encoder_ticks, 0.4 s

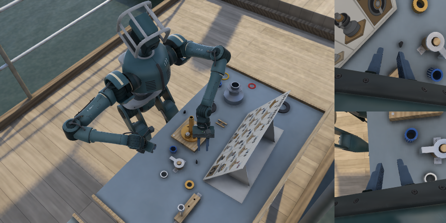R joints 104 81 -106 119 -61 76 -72, 338 -263 119, -13 48 -87, 96 27 0, 31. L joints 112 6 -127 90 -84 32 37, 524 -65 83, 34 -36 -87, -73 -69 0, 31. Torso joints 371. Base. Camera 1083 -711 1458, -50 39 -78, 67 74 -7
3227,2966,840,3405,1351,2913,1228,31,3325,2116,603,3067,1096,2417,2465,31,371,0,0,2048

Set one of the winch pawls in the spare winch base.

3227,2966,840,3406,1351,2913,1228,31,3313,2011,587,3034,1003,2427,2699,31,371,0,0,2048
